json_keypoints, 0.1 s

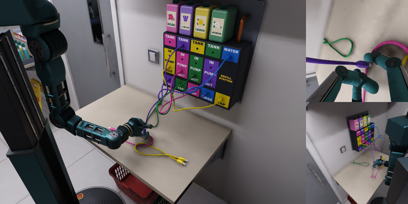R 419 56 948, 50 57 -65, -53 -39 -75, 37, tips 0 29 106, 22 13 152, -23 13 152. Base. Camera 338 -815 1713, 12 82 -56, 99 -16 -2
{"arm": {"points": [358.3, -12.1, 1026.5, 433.9, 67.3, 969.9, 403.4, 45.0, 926.9], "thumb": [0.0, 29.4, 106.3], "index": [21.9, 12.7, 152.0], "middle": [-22.5, 13.0, 152.1]}, "base": [0.0, 0.0, 0.000]}

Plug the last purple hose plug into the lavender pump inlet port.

{"arm": {"points": [358.8, -12.4, 1026.3, 431.7, 65.0, 965.9, 406.6, 46.8, 930.6], "thumb": [0.0, 29.4, 105.6], "index": [11.9, 6.6, 152.0], "middle": [-13.5, 8.0, 152.1]}}
